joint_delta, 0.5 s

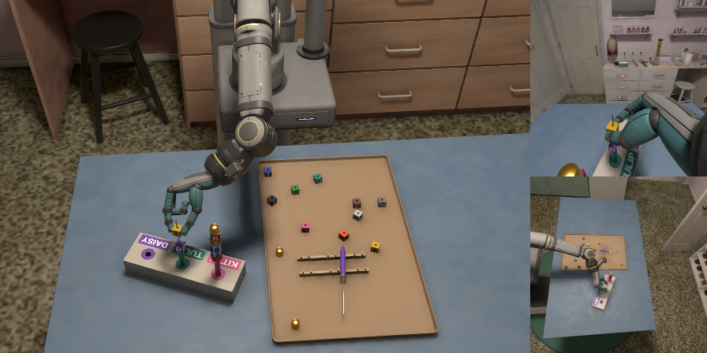R joints 7 37 4 83 110 -54 -17, 626 -184 986, 67 -25 -70, -35 -94 0, 5, tips 13 27 105, 13 51 105, 6 37 55. Torso joints 516. Base. Camera 1356 -87 1852, -70 6 -71, 8 100 0

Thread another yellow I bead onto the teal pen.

R493531490512473519549495t502507498i501494498m500500500 B500500500
